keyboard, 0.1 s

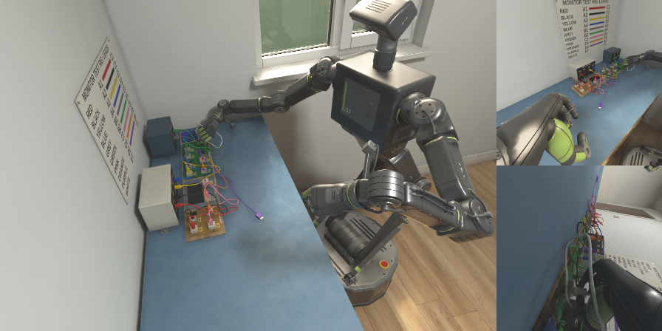R -325 860 1230, -85 48 -21, 19 -9 -98, 3, tips 13 34 106, 18 59 110, 7 45 62, -10 43 56, -22 42 51. L 148 610 552, 6 87 49, 99 1 -14, 15, tips 17 -26 106, 17 -68 108, 7 -44 74, -10 -40 66, -22 -39 60. Base. Camera 898, -6 65 76, 100 9 0

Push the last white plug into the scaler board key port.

R> r1 w1 l1 x3
